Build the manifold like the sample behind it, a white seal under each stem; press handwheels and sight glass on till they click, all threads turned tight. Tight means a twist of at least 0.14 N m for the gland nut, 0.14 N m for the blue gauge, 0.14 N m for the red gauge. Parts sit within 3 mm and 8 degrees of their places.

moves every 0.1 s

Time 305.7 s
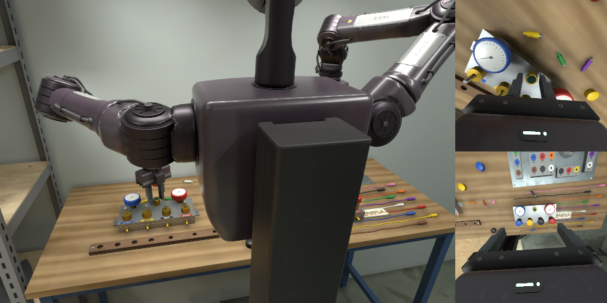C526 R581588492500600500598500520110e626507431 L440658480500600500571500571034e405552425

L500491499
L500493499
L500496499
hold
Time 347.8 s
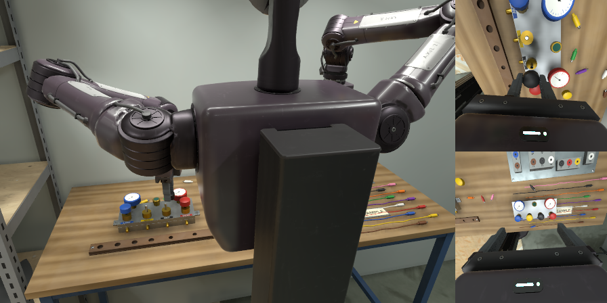C526 R583588485500600500598500519110e627507424 L455645465500600501505499600034e407542419

L494506499
L492510500
L492512500500500500500
L494511499
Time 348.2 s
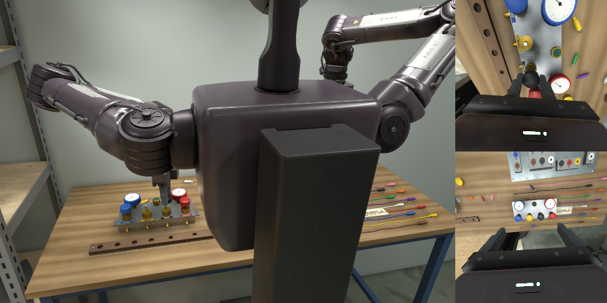C526 R583588485500600500598500519110e627507424 L452649465500600500506500600034e406544419

L497507499e500510502
L500503499e499508501
hold
hold
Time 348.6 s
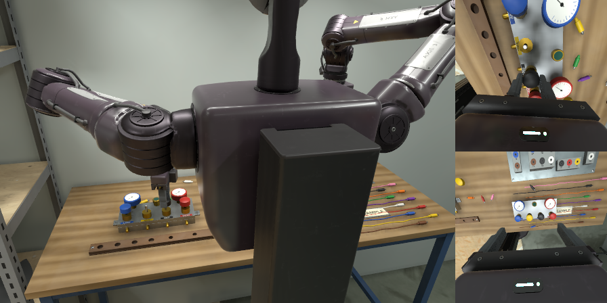C526 R583588485500600500598500519110e627507424 L451651465500600500506500600034e405546418

hold
L500504499
L500508499
L500510499
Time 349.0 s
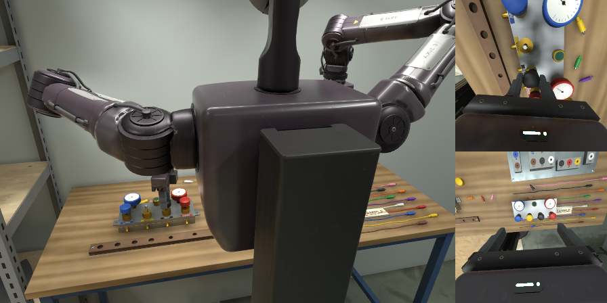C526 R583588485500600500598500519110e627507424 L451653465500600500506500600034e406547419

L500511499
L500514499
L499517499e502513504
L499518498e502513504
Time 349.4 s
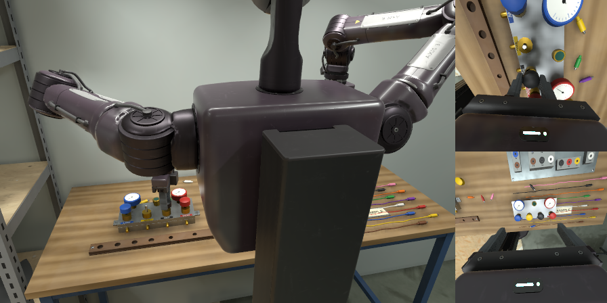C526 R583588484500600500598500519110e626507424 L451654466500600501506499600035e406549420

Le501510503
hold
hold
hold
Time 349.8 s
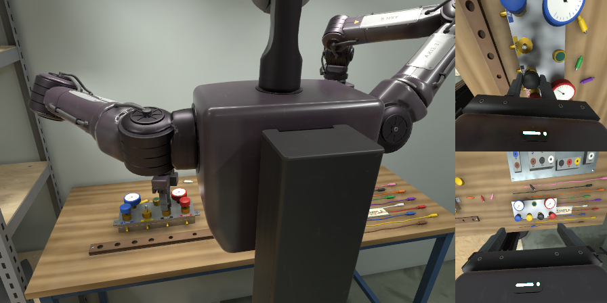C526 R583588485500600500598500519110e626507424 L451655466500600500506500600035e406549420

L499508498
L499504498
L499499499
L499495499
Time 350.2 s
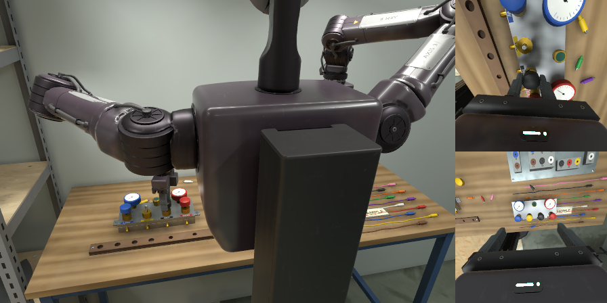C526 R583588485500600500598500519110e627507424 L451655466500600500506500600034e405550419

hold
L500496498
hold
hold
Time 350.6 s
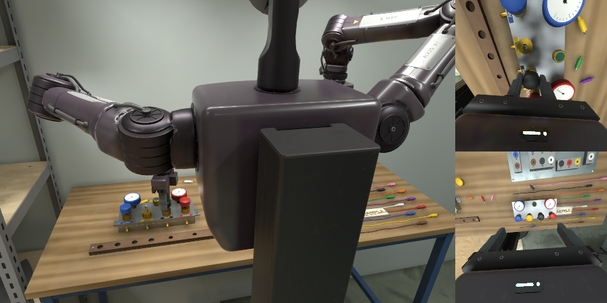C526 R583588485500600500598500519110e627507424 L451654466500600501506499600034e405549419

L500498499
L500499499500500500512
hold
hold
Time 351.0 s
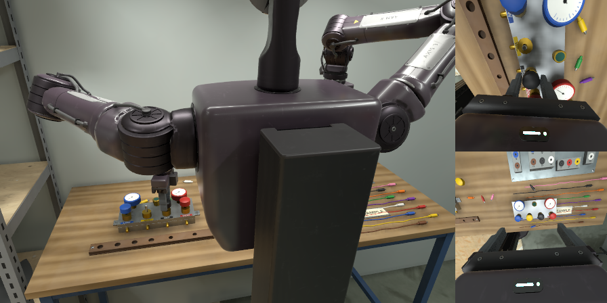C526 R583588485500600500598500519110e627507424 L451654466501600501506499600045e405549419

hold
hold
L500501499
hold
hold
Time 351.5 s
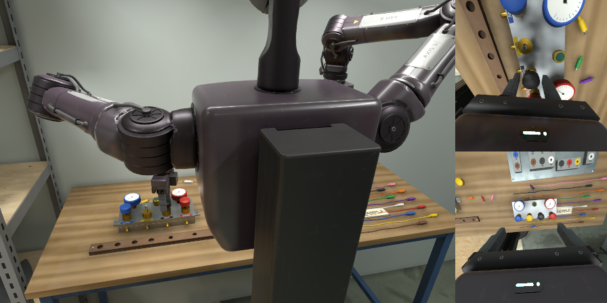C526 R583588485500600500598500519110e627507424 L451654466501600500506500600046e405549419

hold
L500492498
L501484499500500500504
L504476503
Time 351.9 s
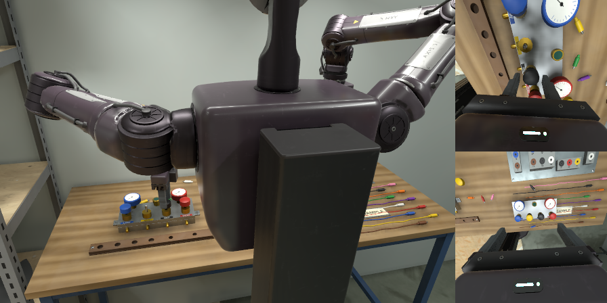C526 R583588485500600500598500519110e627507424 L451650466500600500506500600046e405548418

L509472509500498500500
L520482521500495501500
L531496532500493501500e531497537
L538505538499492500500e539503542
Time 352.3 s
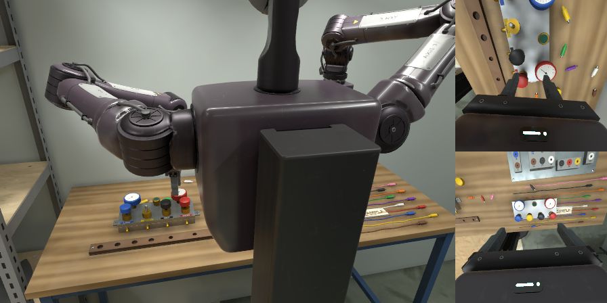C526 R582588485500600500598500519110e627507424 L462644477500600500498500600050e412545426

L540507542500492500500e543506540
L540508541501492500500
L539508540501492500500
L535510535500492499500
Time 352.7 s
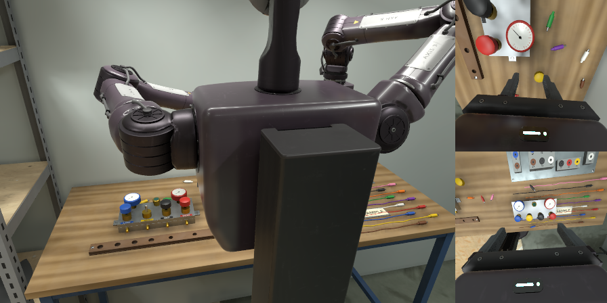C526 R583588485500600500598500519110e627507424 L480648495500600500485500599050e432549442

L529514529501493499500
L517522518501496500500
L506527507
L500522501
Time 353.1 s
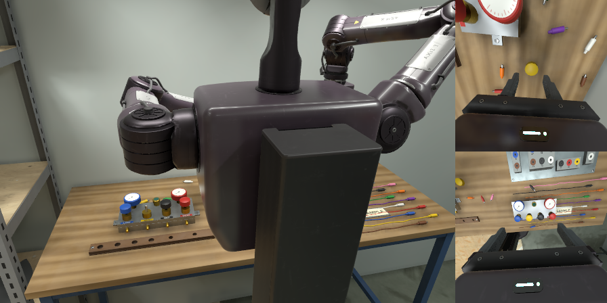C526 R583588485500600500598500519110e627507423 L487658502500600499480500598050e445557448

L498513499
L499506499
hold
hold
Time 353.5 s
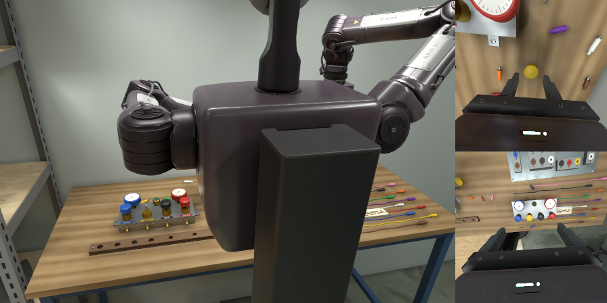C526 R583588485500600500598500519110e627507423 L487661503500600500480500598050e446559449

hold
hold
hold
L498499498
L497499498
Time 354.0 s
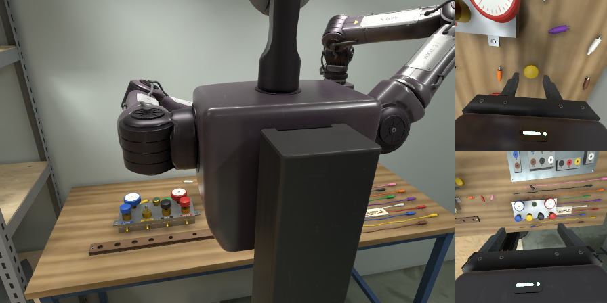C526 R583588485500600500598500519110e627507423 L486661503500600500480500598050e446559448

L498499498
hold
hold
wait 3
L499503498500505500500
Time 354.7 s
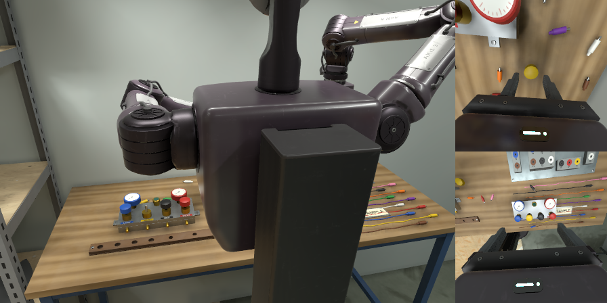C526 R583588485500600500598500519110e627507424 L486661502500600500480500598050e445559448

L499508498500511500500
L500514499500515500500
L500519499500515500500e511507503
Re498499503 L499517499500509500500e509507502
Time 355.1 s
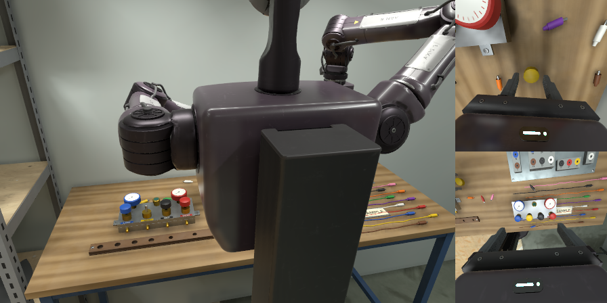C526 R583588485500600500598500519110e627508423 L486667502500600500500500600050e448561449

L499511499e506507500
L499505499501501499500
hold
L499499499
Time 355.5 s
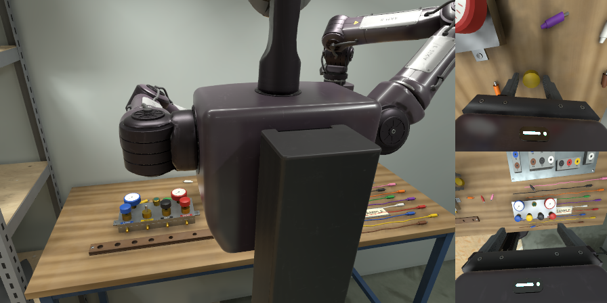C526 R583588485500600500598500519110e627508423 L486670502500600500503500600050e448562449

L499500499500499500473
hold
L500499498500500500500
hold
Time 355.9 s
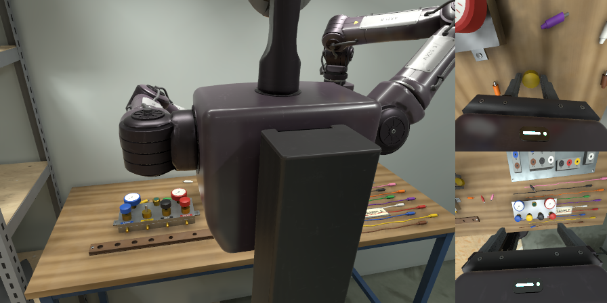C526 R583588485500600500598500519110e627508423 L486670502500600500502500600035e449563449

hold
hold
L499499499
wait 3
L499492499
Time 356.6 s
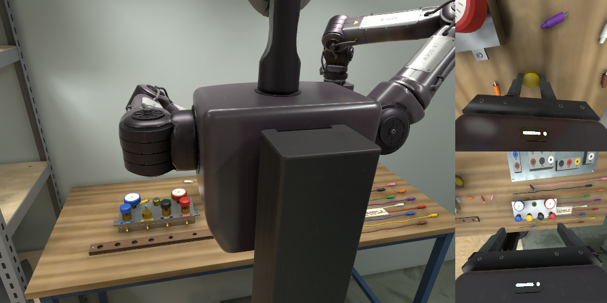C526 R583588485500600500598500519110e627508423 L486670502500600500503500600034e449562449

L499482498
L499469498
L498458497
L491453492
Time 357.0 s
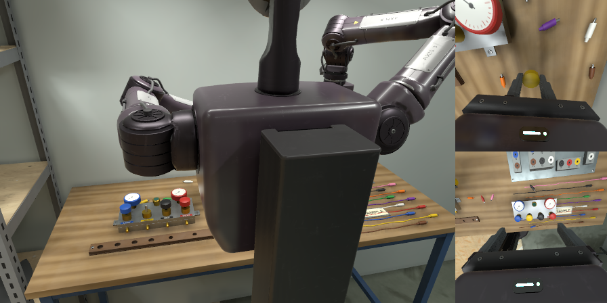C526 R583588485500600500598500519110e627508423 L486658502500600500503499600034e445555448

L482456484
L469469473500501500500e464477482
L459482464e456483475
L454489460e454488469
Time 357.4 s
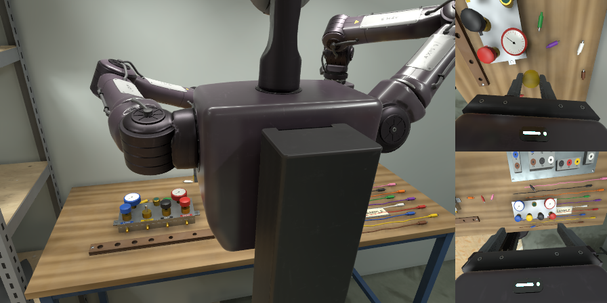C526 R583588485500600500598500519110e627507424 L474643492500600501503499600034e428545439

L453492459499501500500
L454492459
L454492459
L457492461500501500500
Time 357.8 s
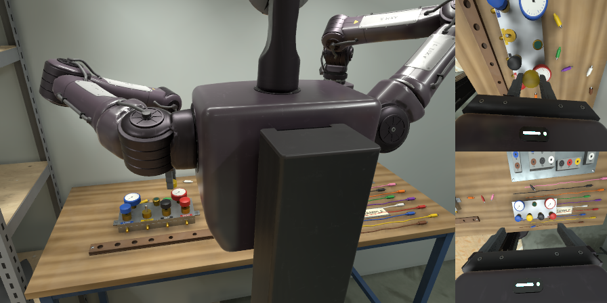C526 R583588485500600500598500519110e627507424 L453640474500600500504499600034e408542421

L461494465e474499459
L470504473
L480513483
L491516492
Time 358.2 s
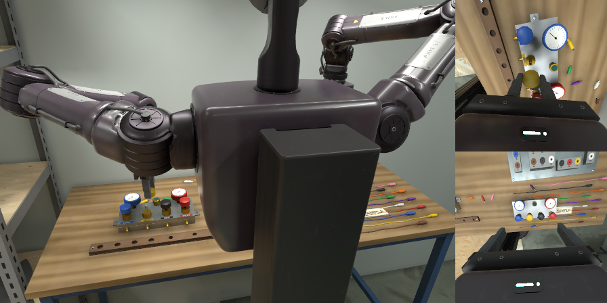C526 R582588485500600500598500519110e627507424 L439641462501600501505499600034e399544406

L498512498
L500506499
hold
hold
